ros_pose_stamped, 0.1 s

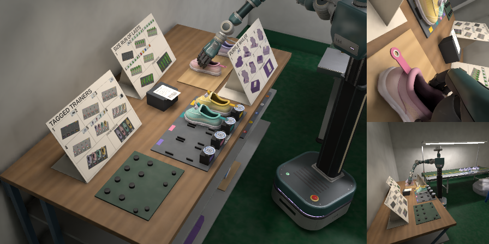R 431 -581 877, 22 -37 -90, 86 51 0, 52, tips 15 13 124, 21 79 125, 4 82 125, -12 81 121, -28 78 109. Base. Camera 1586 1009 2115, -41 -64 -65, -85 53 0
pose: {position: {x: 0.4311, y: -0.5814, z: 0.8765}, orientation: {x: 0.482, y: 0.848, z: -0.110, w: 0.190}}
gripper: {position: 0.0524}
thumb: {thumb_x: 0.0153, thumb_y: 0.0129, thumb_z: 0.1243}
index: {index_x: 0.0205, index_y: 0.0790, index_z: 0.1253}
middle: {middle_x: 0.0036, middle_y: 0.0817, middle_z: 0.1253}
ring: {ring_x: -0.0124, ring_y: 0.0812, ring_z: 0.1212}
little: {little_x: -0.0278, little_y: 0.0781, little_z: 0.1091}
base: {forward: 0.0000, left: 0.0000, turn_left: 0.000}

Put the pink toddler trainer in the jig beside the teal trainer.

pose: {position: {x: 0.4310, y: -0.5820, z: 0.8859}, orientation: {x: 0.482, y: 0.848, z: -0.110, w: 0.190}}
gripper: {position: 0.0353}
thumb: {thumb_x: 0.0156, thumb_y: 0.0311, thumb_z: 0.1216}
index: {index_x: 0.0206, index_y: 0.0693, index_z: 0.1242}
middle: {middle_x: 0.0039, middle_y: 0.0755, middle_z: 0.1243}
ring: {ring_x: -0.0124, ring_y: 0.0791, ring_z: 0.1213}
little: {little_x: -0.0278, little_y: 0.0783, little_z: 0.1091}
base: {forward: -0.0001, left: 0.0000, turn_left: 0.000}
